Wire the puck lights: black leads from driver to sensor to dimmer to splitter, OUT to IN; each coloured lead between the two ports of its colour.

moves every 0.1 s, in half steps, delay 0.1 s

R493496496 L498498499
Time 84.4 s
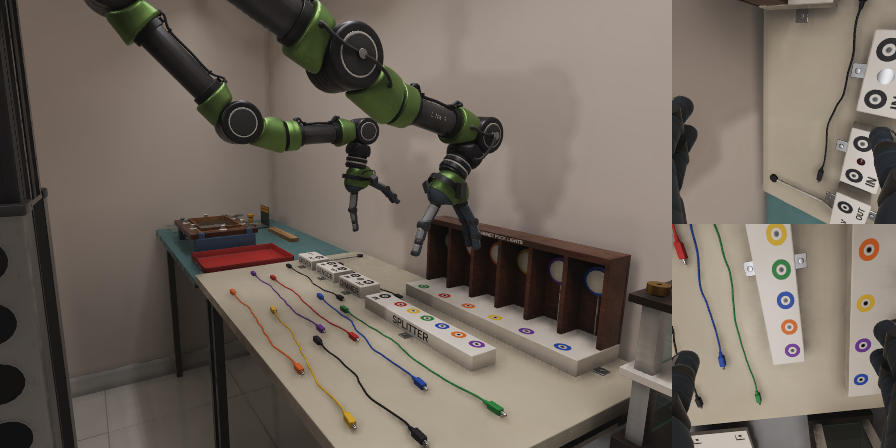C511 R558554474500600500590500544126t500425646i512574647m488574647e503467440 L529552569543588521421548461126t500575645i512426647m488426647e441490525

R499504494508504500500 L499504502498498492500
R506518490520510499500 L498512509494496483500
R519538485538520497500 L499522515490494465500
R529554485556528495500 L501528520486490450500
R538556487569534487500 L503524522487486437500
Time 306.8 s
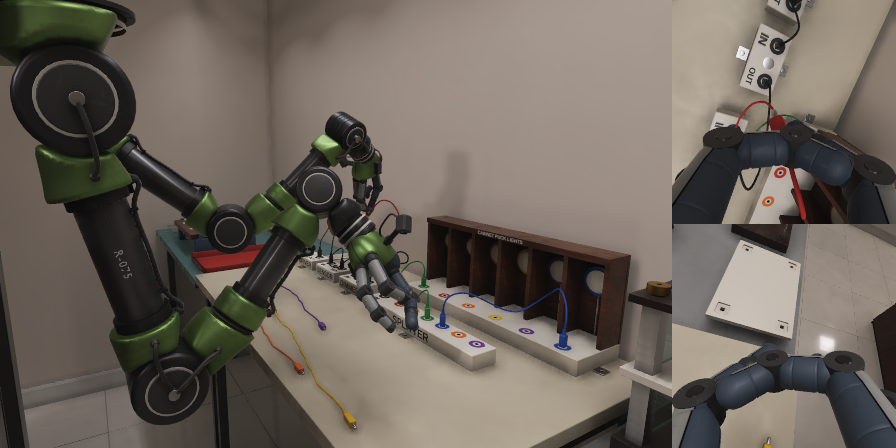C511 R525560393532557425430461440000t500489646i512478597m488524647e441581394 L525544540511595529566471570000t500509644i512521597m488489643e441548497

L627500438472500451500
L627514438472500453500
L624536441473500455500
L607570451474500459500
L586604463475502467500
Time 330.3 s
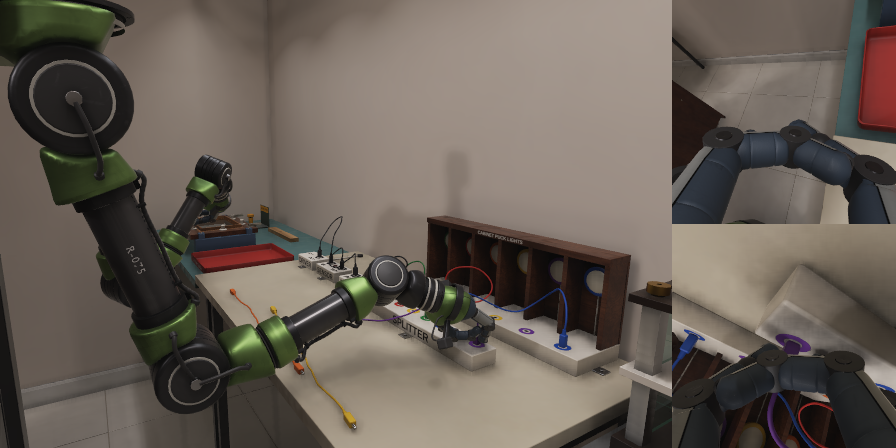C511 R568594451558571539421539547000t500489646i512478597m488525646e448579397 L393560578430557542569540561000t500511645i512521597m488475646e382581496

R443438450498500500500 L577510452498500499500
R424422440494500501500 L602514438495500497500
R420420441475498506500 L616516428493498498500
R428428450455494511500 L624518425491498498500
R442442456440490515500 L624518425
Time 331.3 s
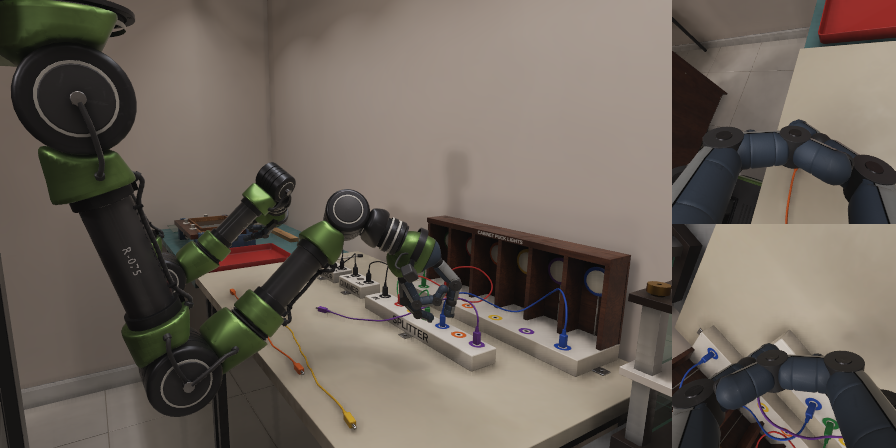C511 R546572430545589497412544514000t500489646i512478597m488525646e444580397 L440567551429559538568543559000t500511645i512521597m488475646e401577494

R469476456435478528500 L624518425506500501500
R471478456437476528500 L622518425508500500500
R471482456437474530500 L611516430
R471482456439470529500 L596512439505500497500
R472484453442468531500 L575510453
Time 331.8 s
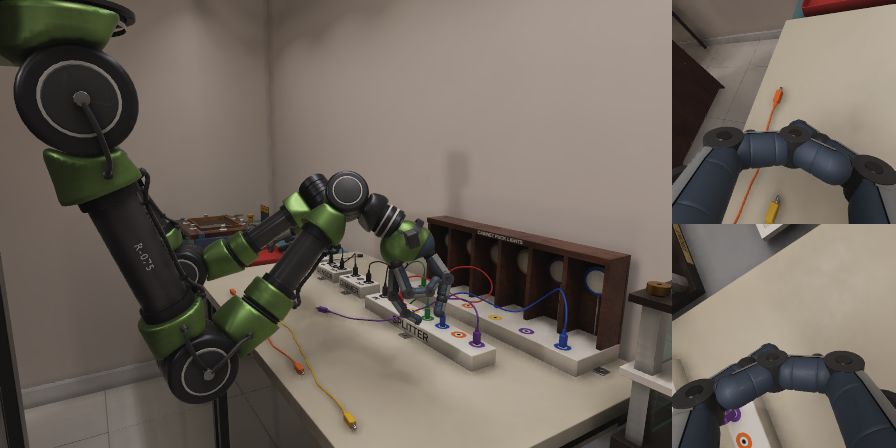C511 R539568420531587461405525481000t500489646i512478597m488525646e449578401 L466571536428557541567541562000t500511645i512521597m488475646e416571489

R472484451442466533500 L556508466
R471484449444464532500 L532504480
R469484448446462532500
R466484444448460531500
R465482441452458530500
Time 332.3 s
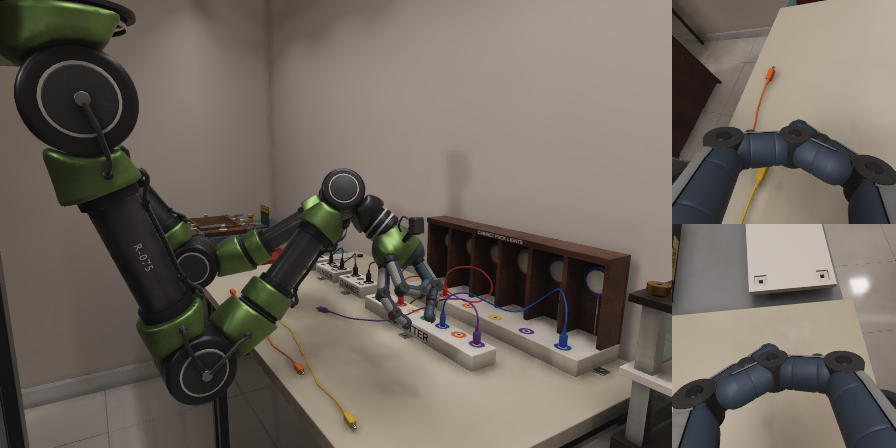C511 R533564409526571435412489453000t500489646i512478597m488525646e449578401 L475572530429557541568539562000t500511645i512521597m488475646e423566487

R464482439458462529500
R464482439466468523500
R468482444479480515500
R472484451489490507500
R480488468495496503500
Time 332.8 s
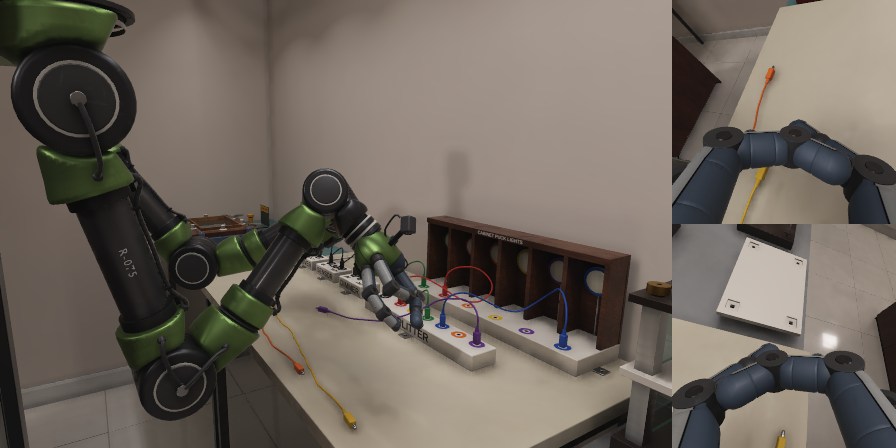C511 R526561396532558425429462440000t500489646i512478597m488525646e442581396 L475572530429557541568539562000t500511645i512521597m488475646e423566487

hold
hold
hold
R498500499
hold
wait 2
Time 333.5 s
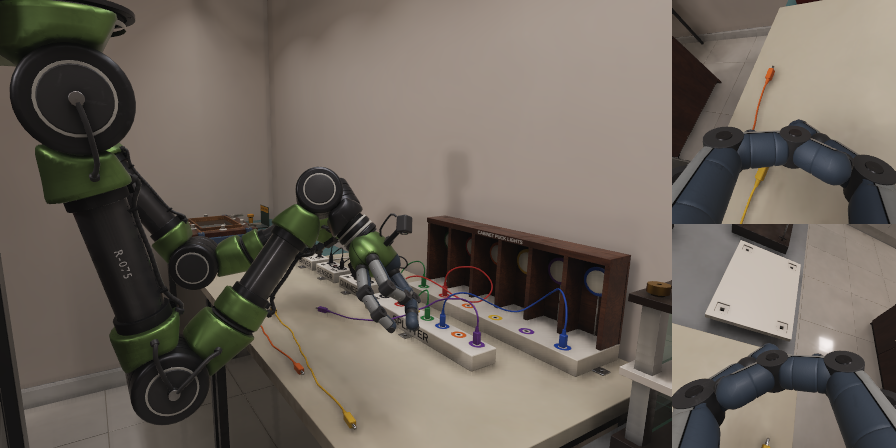C511 R525560393532557424430460440000t500489646i512478597m488525646e441581394 L475572530429557541568539562000t500511645i512521597m488475646e423566487

L496500501
R498498500 L497500503
hold
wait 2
B500499500
B504492500
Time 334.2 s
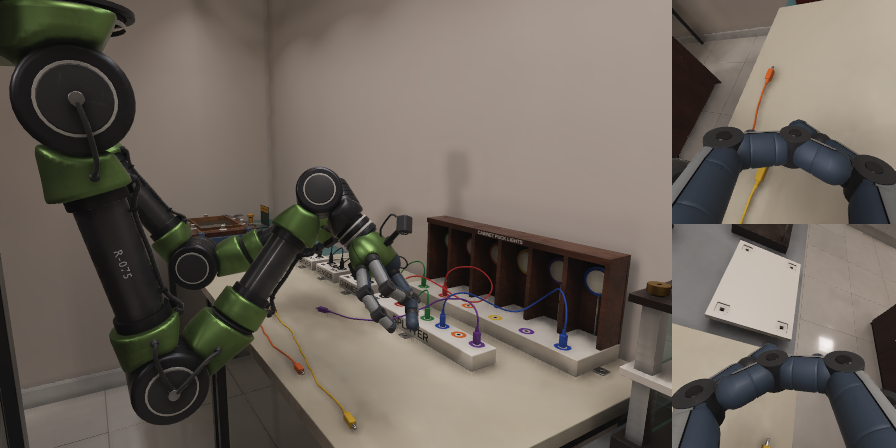C511 R525560393532557424430460440000t500489646i512478597m488525646e441581394 L475572531429557541568539562000t500511645i512521597m488475646e423566487

B510479500
B516465500
B520455501
B522451501
L499498496 B522452500
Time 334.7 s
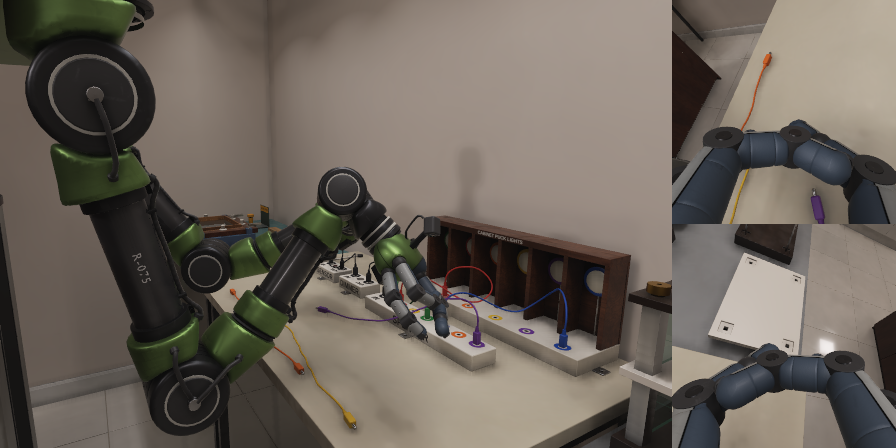C511 R537560385532557424430460440000t500489646i512478597m488525646e453581385 L487572523429558541568539562000t500511645i512521597m488475646e436566478

B519458500
B514469500
B507484500
hold
hold
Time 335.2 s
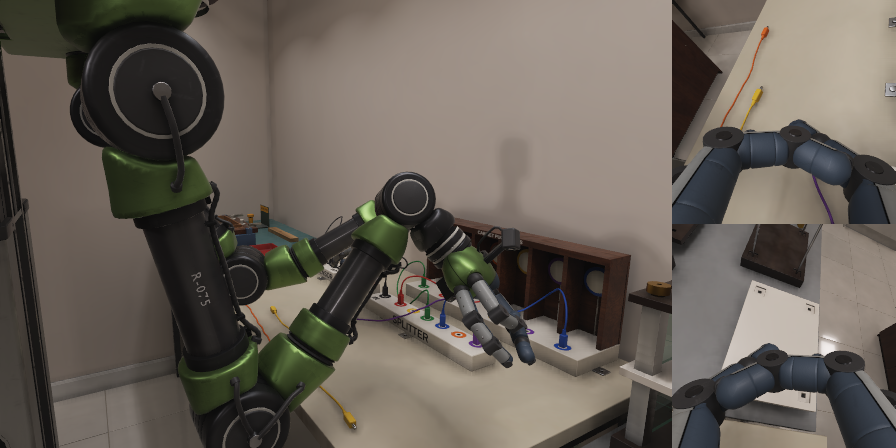C511 R555560371532557425430460440000t500489646i512478597m488525646e470581373 L505572509429557541568539562000t500511645i512521597m488475646e452566466

hold
hold
hold
hold
hold
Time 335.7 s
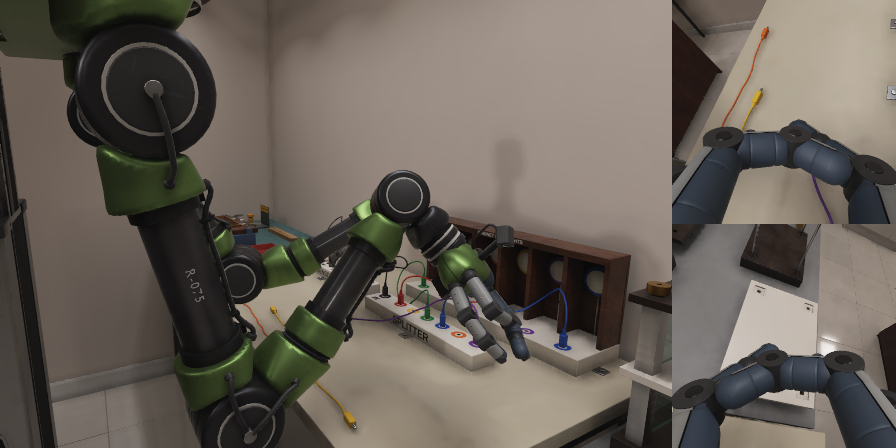C511 R554560372532557424430460440000t500489646i512478597m488525646e470581373 L504572510429557541568539562000t500511645i512521597m488475646e452566466

hold
hold
hold
hold
hold
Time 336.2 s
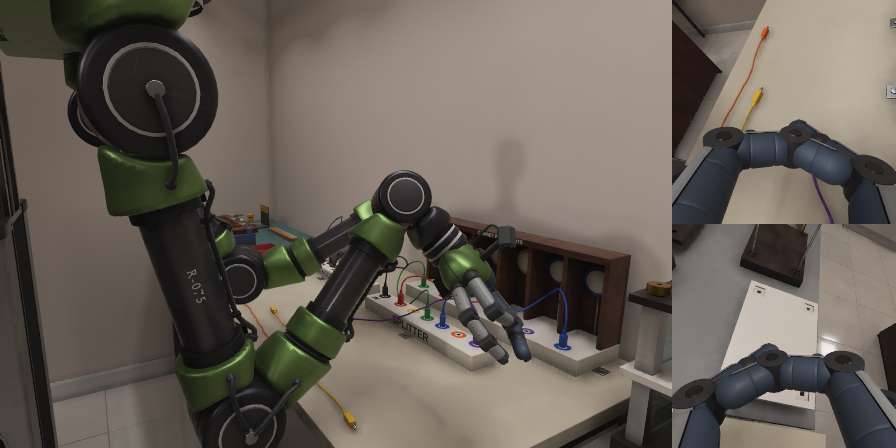C511 R554560372532557424430460440000t500489646i512478597m488525646e470581373 L504572510429558541568539562000t500511645i512521597m488475646e452566466

L498516500
L496534501
L497562503
L497580503
L497584503
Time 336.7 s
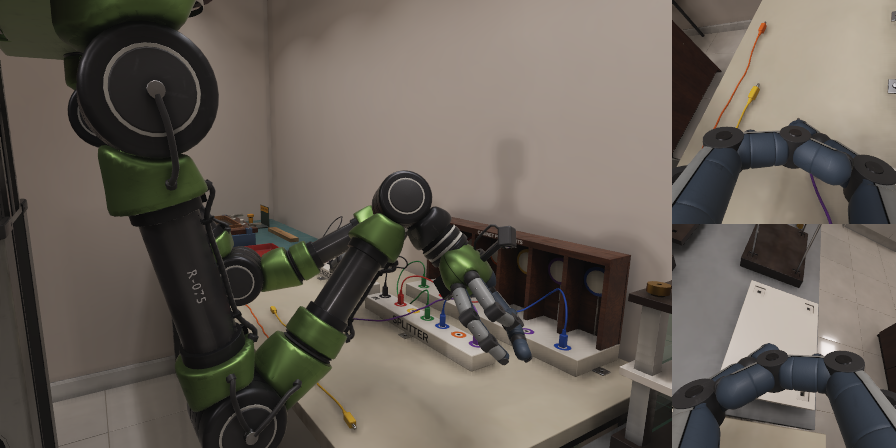C511 R554560372532557424430460440000t500489646i512478597m488525646e470581373 L504577510429557541568539562000t500511645i512521597m488475646e451567466

L497578503500502500500
L498562500
L498546500
L498528500
hold
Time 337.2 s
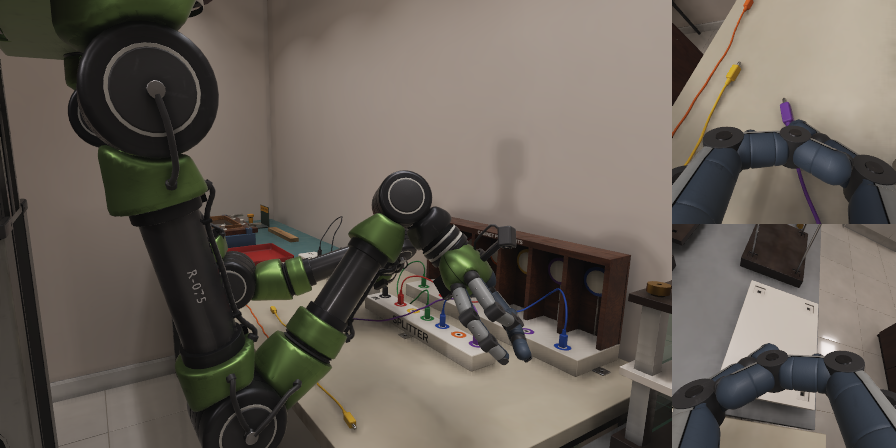C511 R554560372532557424430460440000t500489646i512478597m488525646e470581373 L504592510429557542568539562000t500511645i512521597m488475646e447570465

hold
hold
hold
L491500504
L486504510
L475510516
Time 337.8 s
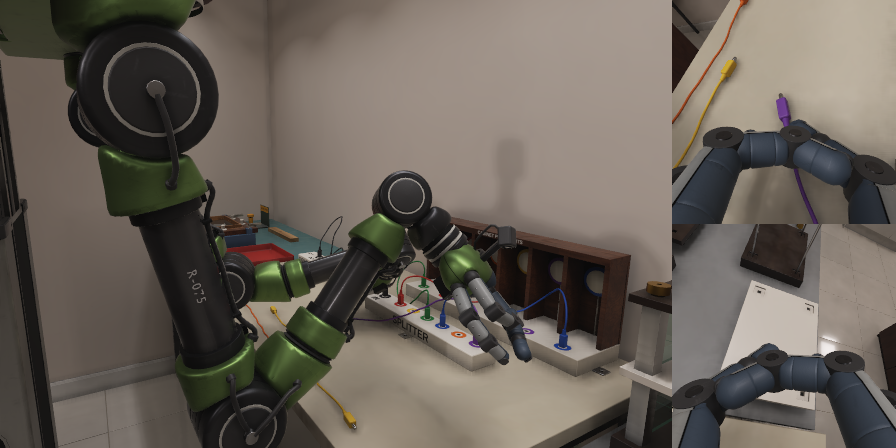C511 R554560372532557424430460440000t500489646i512478597m488525646e470581373 L504594511429557542568539562000t500511645i512521597m488475646e446570465

L470516520
L466524523
L468526522
L473528517
L481528513
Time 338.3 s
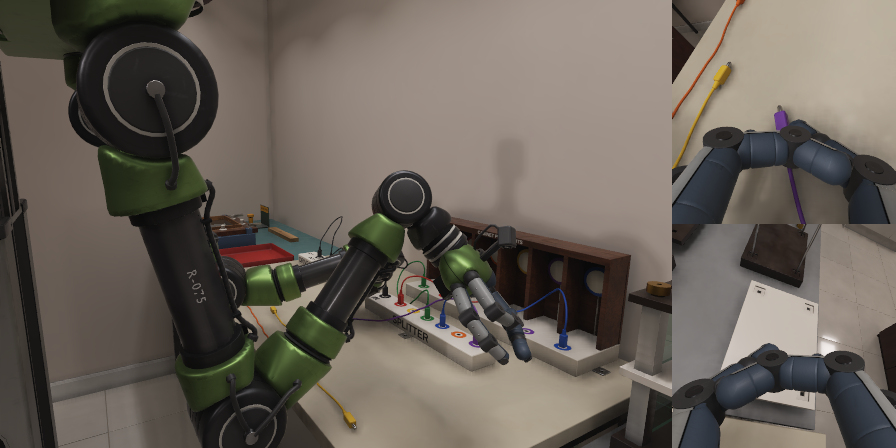C511 R554560372532557424430460440000t500489646i512478597m488525646e470581373 L498599515429557542568539562000t500511645i512521597m488475646e440573467

L487524507
L493520504
L496512501
hold
Lt500500501
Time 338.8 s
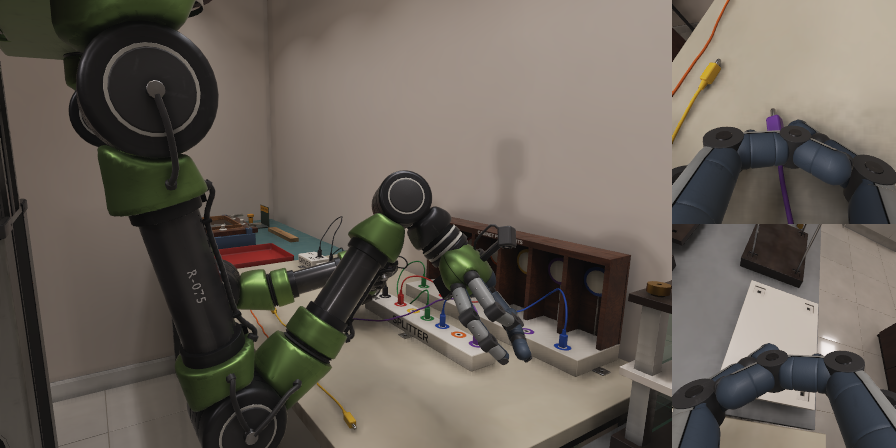C511 R554560372532557424430460440000t500489646i512478597m488525646e470581373 L496603517429557542568539562000t500510645i512521597m488475646e439574467

Lt500501502
Lt500502502
Lt500504503
L496502499t500503501m500514500
Lt500502500m500523491
Lm500523491
Lt500491495m500522489
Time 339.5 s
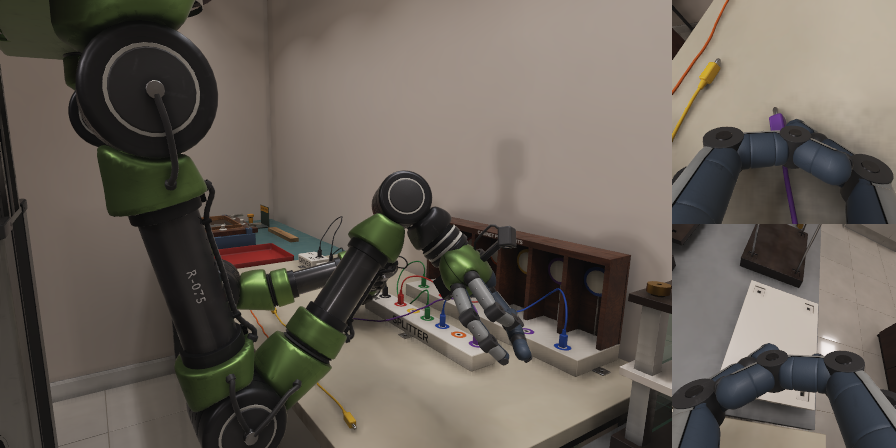C511 R554560372532557424430460440000t500489646i512478597m488525646e470581373 L496603516429557542568539562000t500510645i512521597m488488644e439574467

Lt500481490m500521488
hold
Lm500521488
hold
Lt500484492m500523487
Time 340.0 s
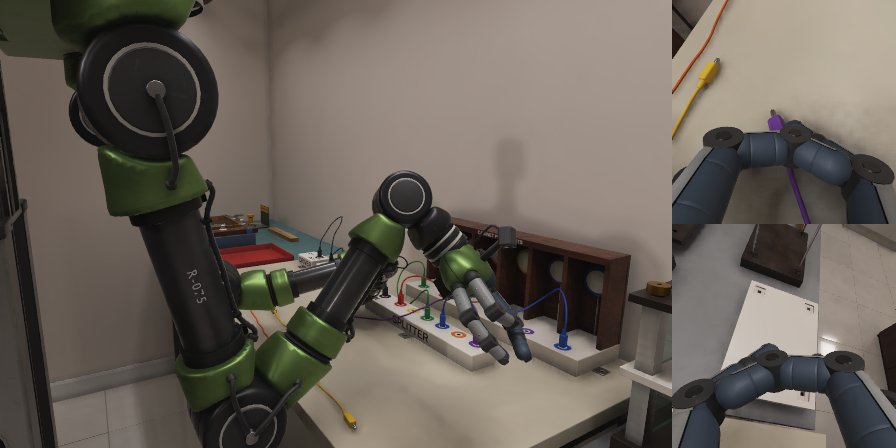C511 R554560372532557424430460440000t500489646i512478597m488525646e470581373 L496603517429557542568539562000t500508644i512521597m488488643e439574467

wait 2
L505474495
L512444489501500498500
L528404479503498487500
L540378472505496478500
L554362466505494468500
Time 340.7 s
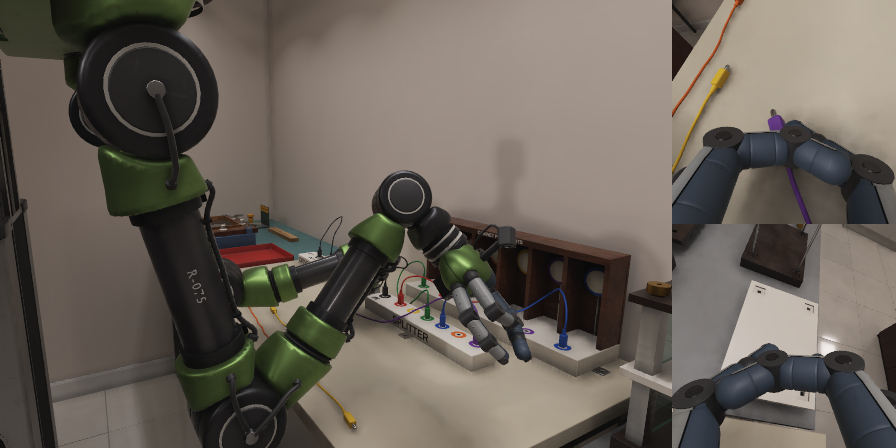C511 R554560372532557424430460440000t500489646i512478597m488525646e470581373 L498596515431559542569538562000t500508644i512521597m488488643e441573466

L561360463505494462500
L571366460504494456500
L576374459503492452500
L582382457502492448500
L586388454499492445500
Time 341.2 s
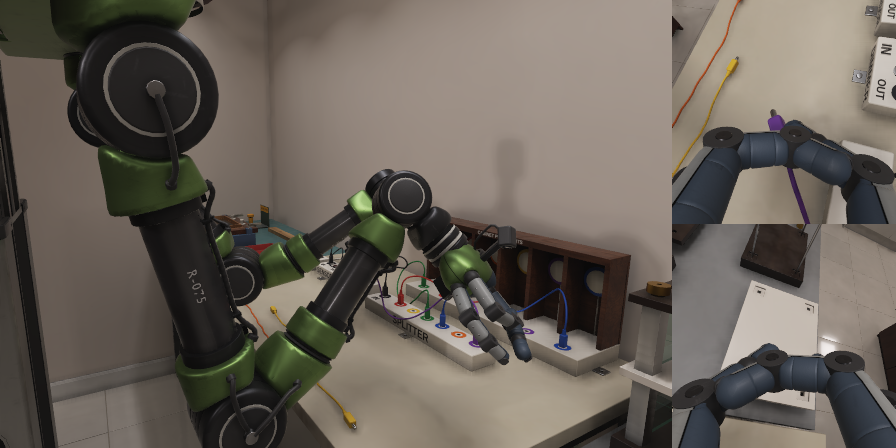C511 R554560372532557424430460440000t500489646i512478597m488525646e470581373 L512568507448575541574515566000t500508644i512521597m488488643e453566465

L593400451496494443500
L599414449492494442500
L608432447490496443500
L614448443486496444500
L618464442484496444500
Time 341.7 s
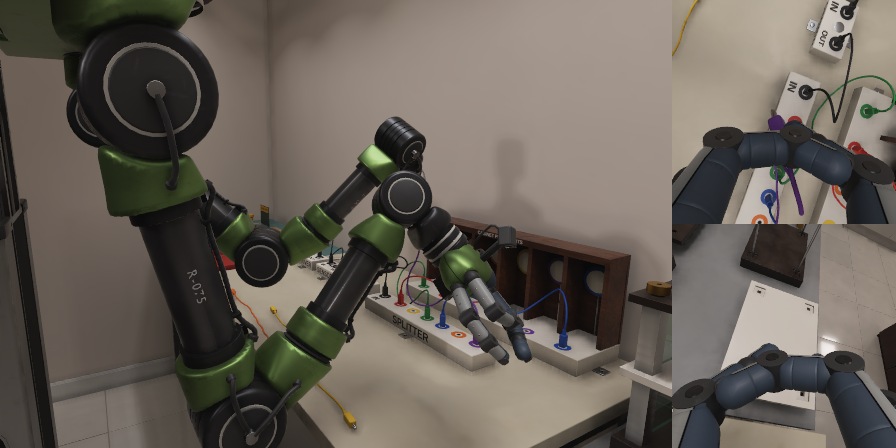C511 R554560372532557424430460440000t500489646i512478597m488525646e470581373 L534548497481591537570487570000t500508644i512521597m488488643e466555462

L621476440482498443500
L621486440478498444500
L623492439477500446500
L625496439475500448500
L627500438474502451500
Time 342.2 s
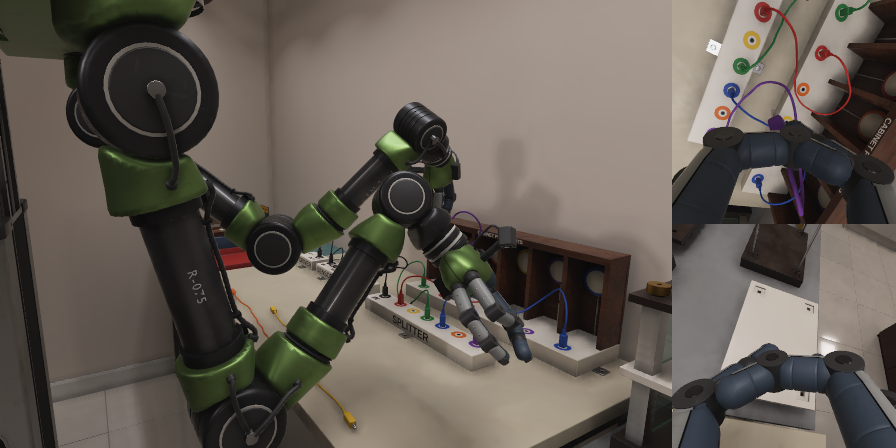C511 R554560372532557424430460440000t500489646i512478597m488525646e470581373 L564543482521595522559469575000t500508644i512521597m488488643e473547458

L627514440472502453500
L625536445473502455500
L606572454474504461500
L584606465475504467500
L555636480482504476500
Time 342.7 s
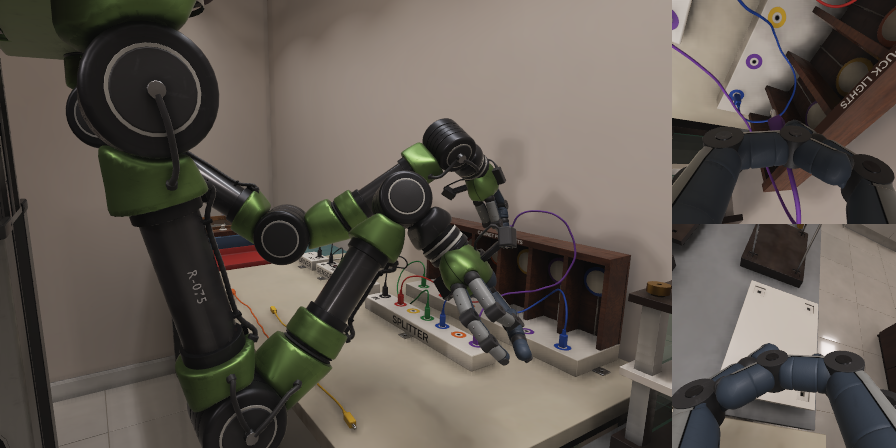C511 R554560372532557425430460440000t500489646i512478597m488525646e470581373 L589548471548587506550467580000t500508644i512521597m488488643e476544456

L532652494
L513648503
L505632505
L501602504
L499574504
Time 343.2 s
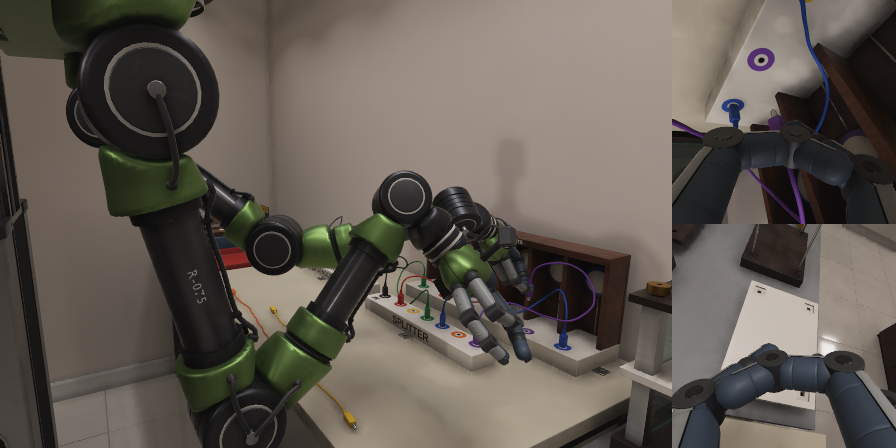C511 R554560372532557424430460440000t500489646i512478597m488525646e470581373 L598576469557582499548468582000t500508644i512521597m488488643e472549457

L499544502
L497520503
hold
hold
hold
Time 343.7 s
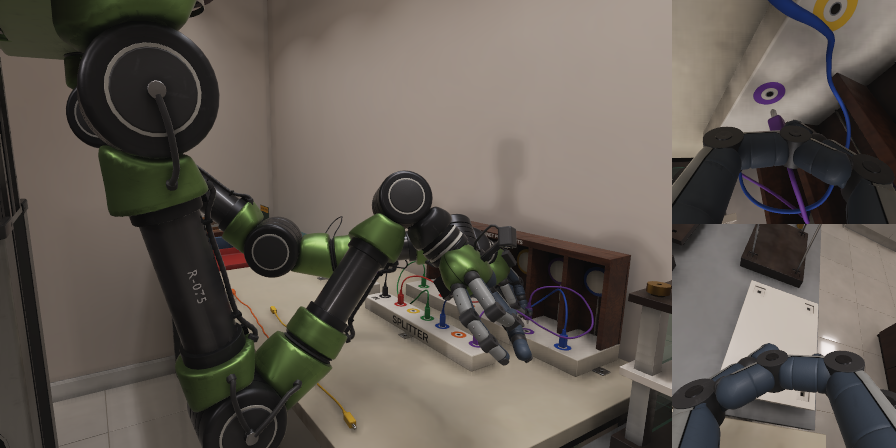C511 R554560372532557424430460440000t500489646i512478597m488525646e470581373 L598587469557582499548468582000t500508644i512521597m488488643e471550457

hold
hold
hold
hold
L496504501
L496510501500500498500
